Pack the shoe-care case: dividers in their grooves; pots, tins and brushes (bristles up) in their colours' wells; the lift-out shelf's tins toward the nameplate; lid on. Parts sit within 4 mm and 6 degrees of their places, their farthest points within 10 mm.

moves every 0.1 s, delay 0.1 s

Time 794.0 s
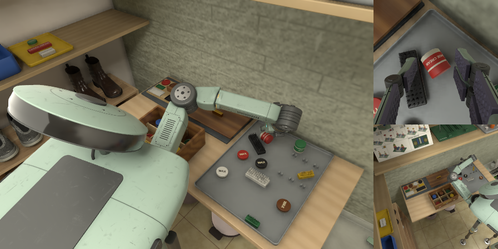C543 R570691438498580560600500502051e486639433

R509504493507483501500e533501480
R508503494507483502500e532502479
R509502493507483502500e532507479
R509504492506483502500e531506477
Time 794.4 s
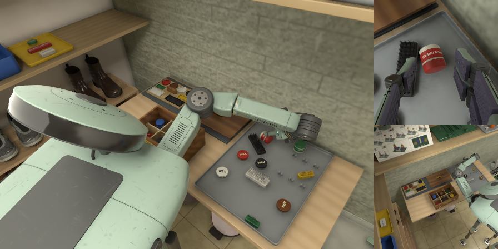C543 R574692435480573566596500528051e500640424

R509505492506483503500e531500470
R509503493506484503500e530495465
R504508497505489502500e519498477
R499515503e506503495
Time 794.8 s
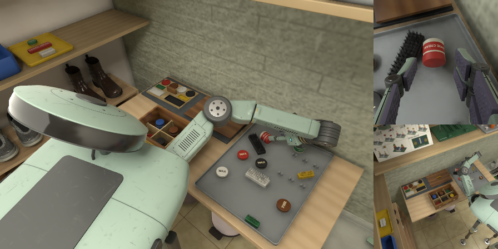C543 R577694432461566565586501551051e514641412

R497514505
R498506503
hold
hold
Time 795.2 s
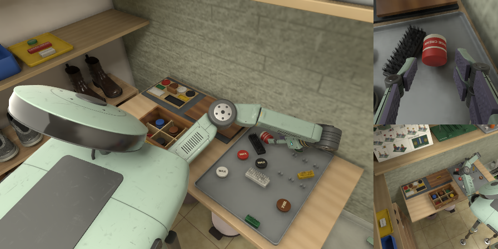C543 R577698433458564565584500554051e515642411

R498504505
R495509509
R493512512
R492512511
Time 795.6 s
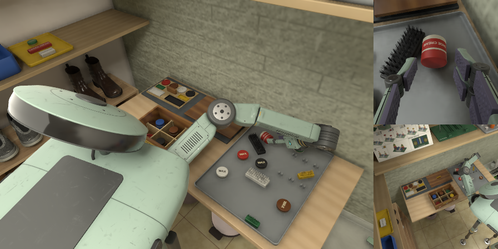C543 R576700435458564565584500554051e514642413

R493511511
R494510510
R496506506
R498502502
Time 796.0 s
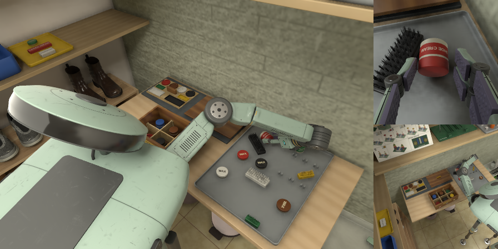C543 R573705440458564565584500554051e512643416

hold
R500500500500500500481
hold
hold
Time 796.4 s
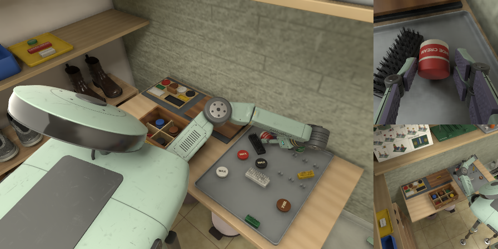C543 R572706440458564565584500554049e512643416

hold
hold
hold
hold
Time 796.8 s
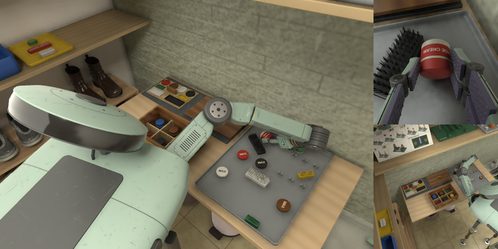C543 R572706440458564565584500554041e512643416

hold
hold
hold
R502491498
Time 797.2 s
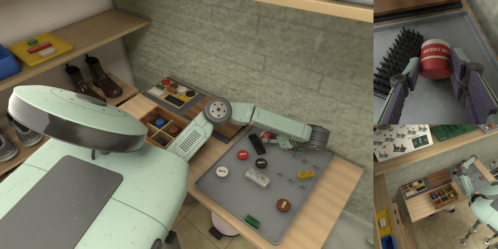C543 R572706440458564565584500554041e512643416

R503483495
R504479493
R503480493499500499500
R502486494493500496500
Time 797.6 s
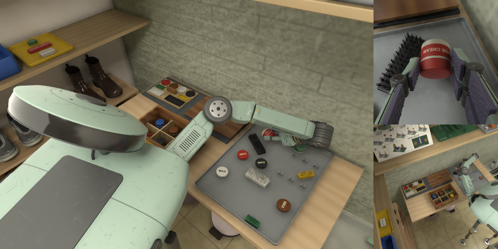C543 R574699438459564564584500554041e512641415

R500492494488500492500
R499495493485500490500
R499495493484500490500
R500495493483499490500
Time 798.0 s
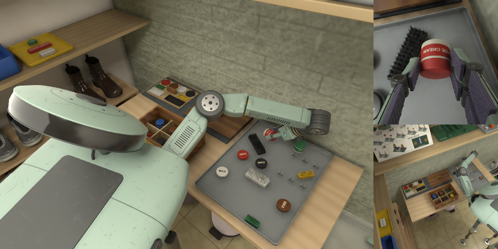C543 R574695435467579552584500554041e506637418

R500495493484499490500
R500495493484500490500
R499495492484500490500
R499495492484500490500
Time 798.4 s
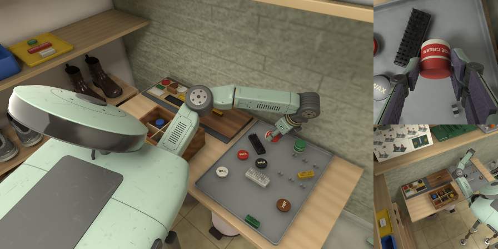C543 R574693432480593531584500554041e498636424

R500496493484500490500
R501499492484500490500
R501503491484500490500
R501504490483500490500
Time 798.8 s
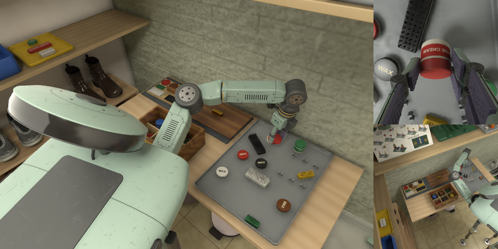C543 R574692429495599509584500554041e489638431

R501504490483500490500
R501505490484500489500
R501505490484500489500
R501504491484500490500
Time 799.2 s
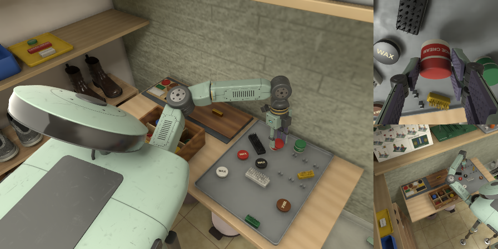C543 R574694424511598484584500554041e480645438

R501504491484500490500
R501504490484500490500
R501504491484500490500
R501507494486500492500
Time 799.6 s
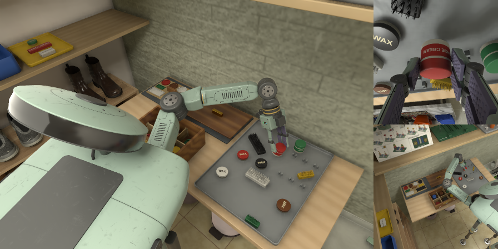C543 R575696420525589462584500554041e472656444

R501509498489500493500
R500510499491500494500
R500509499492500495500
R500506500495500497500
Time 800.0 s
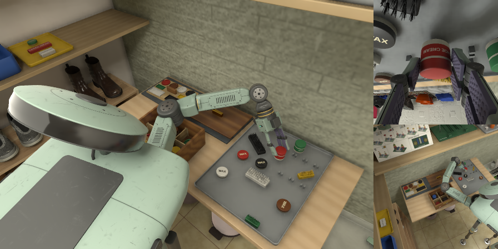C543 R575699419533579448584500554041e466667447

hold
hold
hold
R500503500
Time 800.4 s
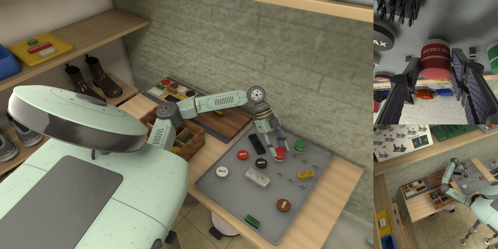C543 R575700419535577446584500554041e465671447

R500506500
R500508500
R500507500500500500517
R500505500
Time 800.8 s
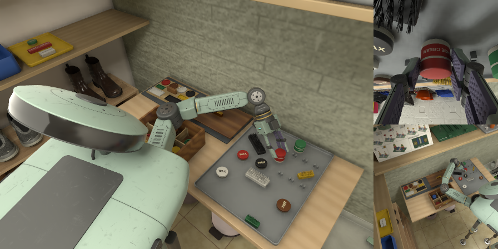C543 R575703419535577446584500554041e465672447

hold
hold
hold
hold
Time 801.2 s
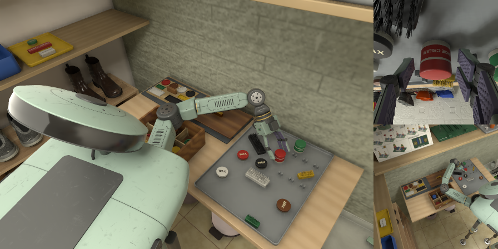C543 R575704419535577446584500554058e465672447

R500500500501500500500
R500500499506500504500
R501500498512500508500
R502499497516500510500
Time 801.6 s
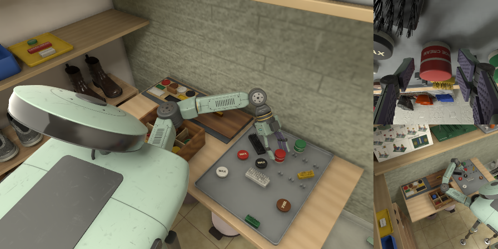C543 R575704419532581451584500554058e466670447

R502499498516500510500
R501499498516500510500
R501500498516500510500
R502500498516500510500
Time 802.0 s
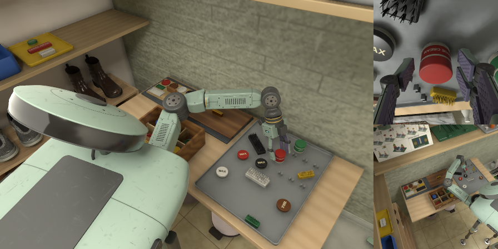C543 R576704418519594471584500554058e474657443

R502501497516500511500
R502502497516500510500
R502502498515500509500
R501501499510500506500
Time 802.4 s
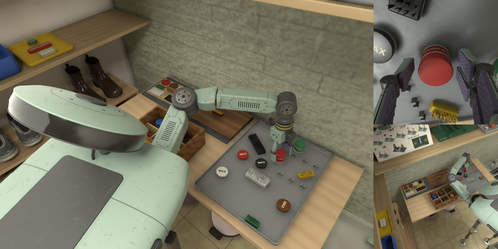C543 R577704417504600494584500554058e484646437

hold
hold
hold
R500500499500500500474
hold
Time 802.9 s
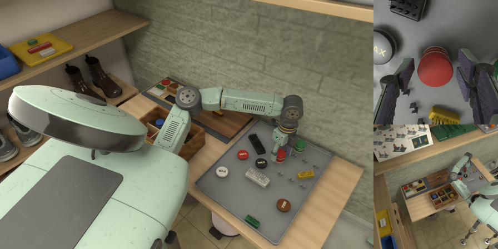C543 R577704417500600500584500554058e488644434

R500500500
hold
hold
hold
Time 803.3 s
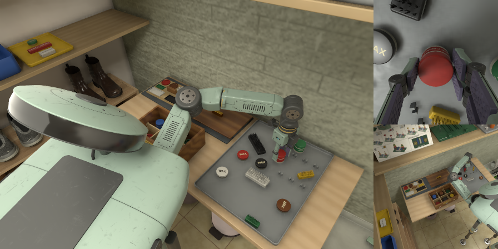C543 R577704417500600500584500554042e488644434

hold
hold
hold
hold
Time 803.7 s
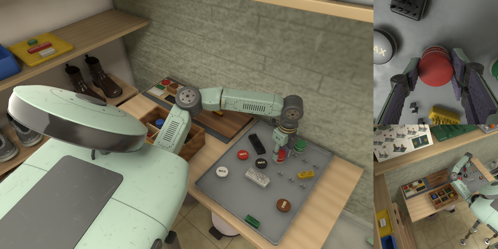C543 R577704417500600500584500554041e488644434

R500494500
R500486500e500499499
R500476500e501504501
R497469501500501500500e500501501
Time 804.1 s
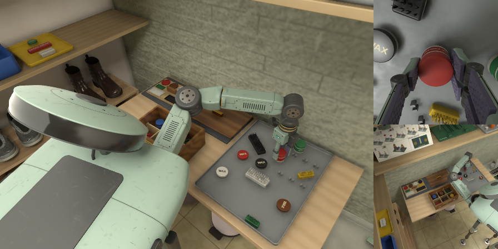C543 R577702417500600500584500554041e488643434

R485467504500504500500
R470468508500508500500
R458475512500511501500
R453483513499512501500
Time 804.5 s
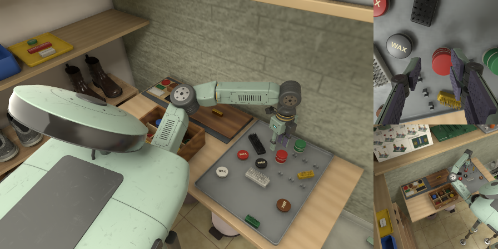C543 R570688418501600501587499549037e482641435

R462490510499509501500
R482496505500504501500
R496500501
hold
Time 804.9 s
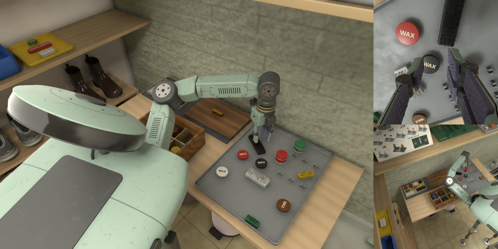C543 R556683422501600500593499538032e468639438

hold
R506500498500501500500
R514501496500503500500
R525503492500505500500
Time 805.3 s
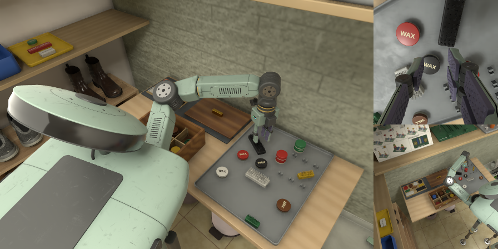C543 R557683422500600500593500537032e469639438

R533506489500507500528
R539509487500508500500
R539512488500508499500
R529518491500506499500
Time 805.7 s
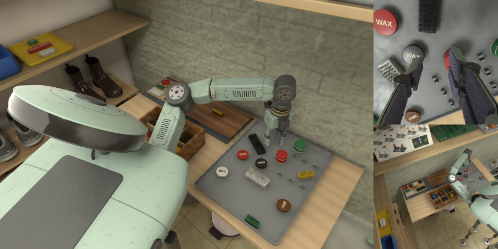C543 R569685418499600500596501529039e482640435

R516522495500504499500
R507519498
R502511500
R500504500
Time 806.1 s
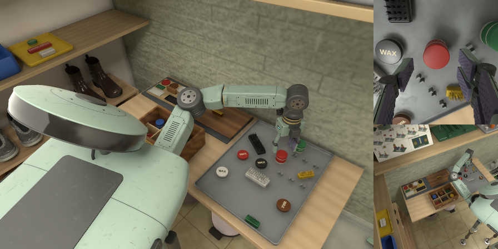C543 R578693415500600500598500522060e490645433

R500501500
hold
hold
R500505500
R500511500
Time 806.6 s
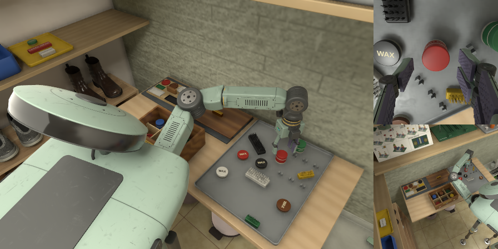C543 R578695415500600500597500522060e490645433

R500518500500500501500
R500520499
R501518499
R500512500
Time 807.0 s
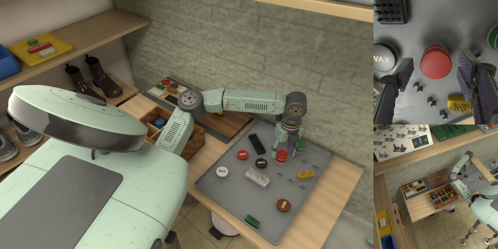C543 R578701415499600500598501522060e490648434

R500506500
R500502500
hold
R500500500500500500472
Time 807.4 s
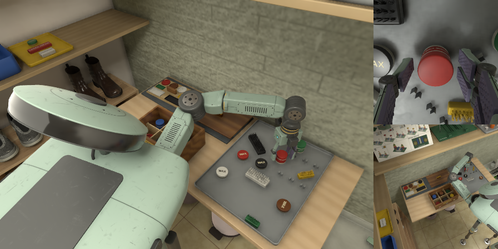C543 R578705415500600500597500522060e490649435

hold
hold
hold
hold
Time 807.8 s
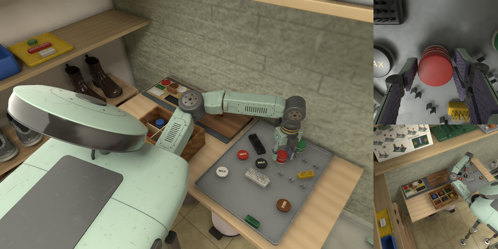C543 R578705415500600500597500522045e490649435

hold
hold
hold
hold
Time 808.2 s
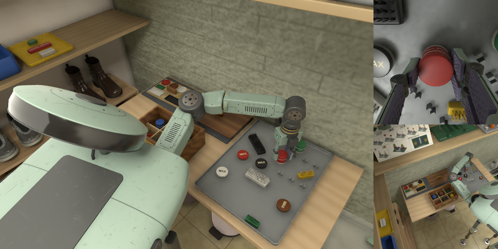C543 R578705415500600500597500522041e490649435

hold
R500495500
R500490500
R500484500
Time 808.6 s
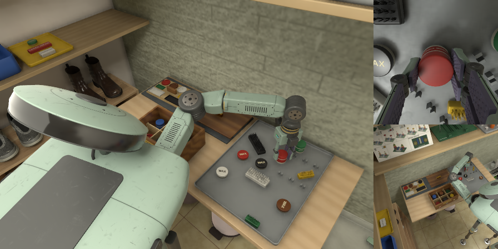C543 R578703415500600500598500522041e490649435

R497479501
R486473504500502500500
R473470508500505500500e475489507
R460474512500508500500e463492512
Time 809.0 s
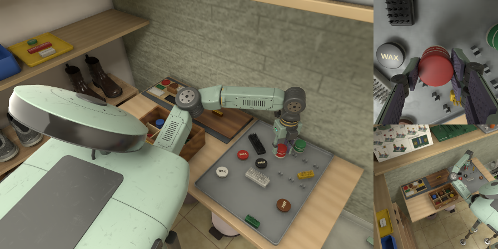C543 R575694416500600500598500520041e488645434

R452480513500509500500
R448485514500509501500
R449488514499509501500
R448489515499510501500
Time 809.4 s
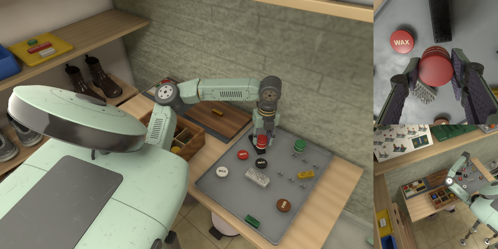C543 R554685422501600501600499507041e470642439

R448490515500510501500
R448490514500509501500e452506504
R448489515500509501500e453509502
R447489515499510501500
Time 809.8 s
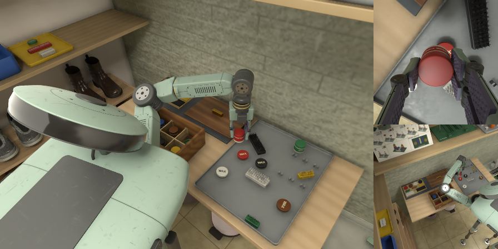C543 R533681428501600501600499494041e449642442

R448490515499510501500e450501492
R448491515500510501500e449495486
R447491515500510501500e450498484
R447492515500509501500e450496479
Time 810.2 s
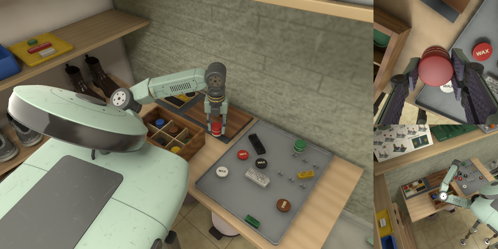C543 R510677434501600500598499479041e427644439

R448494515500509501500e452498477
R447495514500510501500e453497472
R447496515499510501500e456501472
R448496515499509501500e459499469
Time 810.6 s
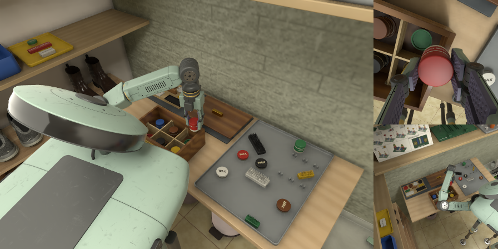C543 R488674440500600501594500465041e406643429

R448496515500509501500e462495465
R448496514500509501500e465495463
R448496514500509500500e469494462
R447496515500510500500e473499465
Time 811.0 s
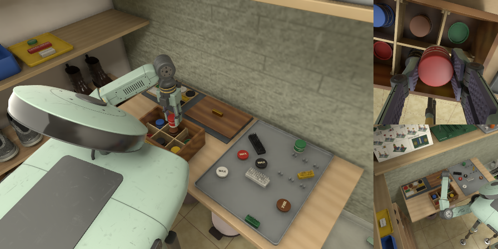C543 R465673446500600500588500453041e389642414

R448496515500510501500e477498467
R449497515500509501500e481500471
R451499514500509501500e484497471
R461510511500507500500e487503478
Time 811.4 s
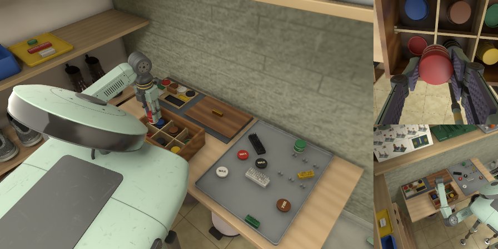C543 R443671453500600500581500441041e379642400

R475519507501505500500
R489520504
R497514502
R500506500
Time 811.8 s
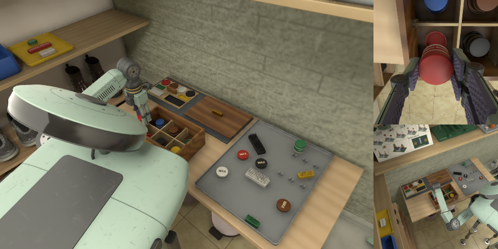C543 R434678455500600500577500436041e374646393

hold
hold
hold
R500507500
R500516500
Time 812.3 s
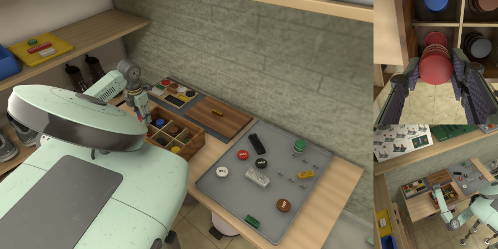C543 R433679455500600500577500436041e374646393

R500528500e498499493
R500535500e497498491
R500535500500500500500e496506495
R500532500
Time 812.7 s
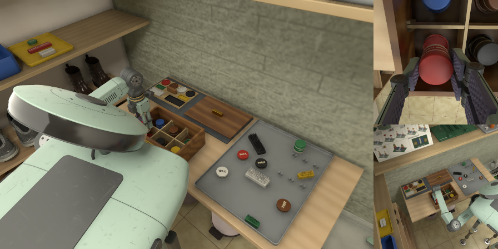C543 R433690455500600500577500436041e372647391

R500524500
R500515499
R500510500
R500507500
